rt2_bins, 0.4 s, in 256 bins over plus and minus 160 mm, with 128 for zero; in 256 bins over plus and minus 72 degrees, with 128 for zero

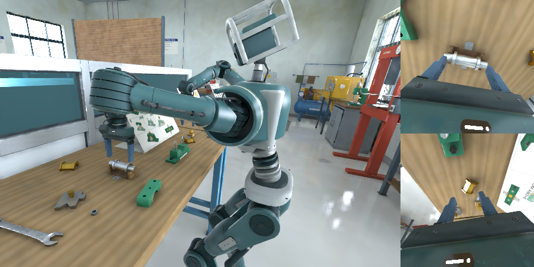R 392 -138 136, 6 -29 -96, 98 21 0, 52. L 449 285 83, -1 1 -100, 99 11 -1, 91. Base. Camera -109 756 412, 41 -86 -31, -89 -44 6

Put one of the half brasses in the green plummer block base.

0 149 113 122 105 124 80 77 128 128 128 128 128 128 43 128 128 128
